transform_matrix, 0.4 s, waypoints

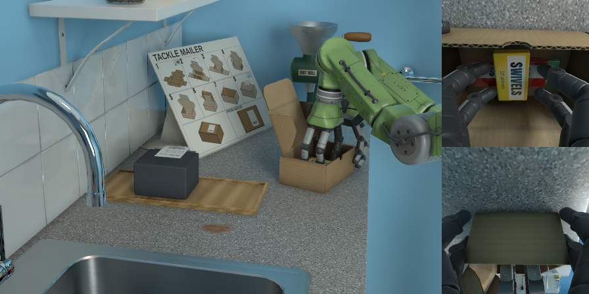R 441 -182 33, 13 53 -84, -98 19 -3, 104, tips 19 -60 147, 18 60 147, -18 63 146, -18 -62 146. L 454 -88 45, 8 -1 -100, 17 99 0, 54, tips 18 33 147, 18 -37 146, -18 -33 146, -18 33 147. Base. Camera 103 1333 532, 38 -88 -30, -92 -40 1
right matrix: -0.141 -0.981 0.132 0.441 -0.824 0.190 0.534 -0.182 -0.549 -0.033 -0.835 0.033; gripper: 0.104; thumb: 0.019 -0.060 0.147; index: 0.018 0.060 0.147; middle: -0.018 0.063 0.146; ring: -0.018 -0.062 0.146
left matrix: -0.982 0.168 0.081 0.454 0.167 0.986 -0.015 -0.088 -0.083 -0.001 -0.997 0.045; gripper: 0.054; thumb: 0.018 0.033 0.147; index: 0.018 -0.037 0.146; middle: -0.018 -0.033 0.146; ring: -0.018 0.033 0.147
base: 0.000 0.000 0.000

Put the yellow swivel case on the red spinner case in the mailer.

right matrix: -0.141 -0.981 0.132 0.441 -0.824 0.191 0.533 -0.182 -0.548 -0.033 -0.836 0.033; middle: -0.018 0.018 0.145; ring: -0.018 -0.018 0.145
left matrix: -0.982 0.167 0.082 0.454 0.167 0.986 -0.012 -0.088 -0.083 0.002 -0.997 0.052; gripper: 0.055; thumb: 0.018 0.032 0.147; index: 0.018 -0.038 0.148; ring: -0.018 0.032 0.147
